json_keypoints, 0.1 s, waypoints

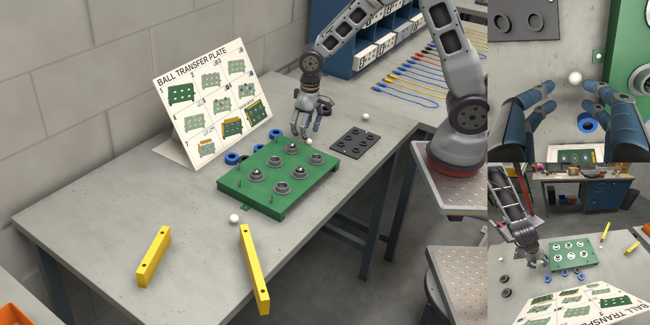R 756 -104 45, -1 0 -100, 60 80 0, 42, tips 18 -29 147, 18 29 147, -18 29 147, -18 -29 146. Base. Camera 925 1269 892, 2 -81 -58, -100 -3 1
{"arm": {"points": [757.0, -104.5, 165.3, 737.6, -129.0, 45.4, 774.8, -79.7, 45.2], "thumb": [18.4, -28.6, 146.9], "index": [18.4, 29.2, 146.6], "middle": [-18.4, 28.8, 146.6], "ring": [-18.4, -28.8, 146.4]}, "base": [0.0, 0.0, 0.000]}

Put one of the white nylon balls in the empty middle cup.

{"arm": {"points": [760.6, -98.5, 164.8, 743.8, -120.1, 44.8, 776.3, -76.4, 44.8], "thumb": [18.4, -24.1, 146.9], "index": [18.4, 24.7, 146.6], "middle": [-18.4, 24.3, 146.6], "ring": [-18.4, -24.8, 146.4]}, "base": [0.3, 0.4, 0.000]}
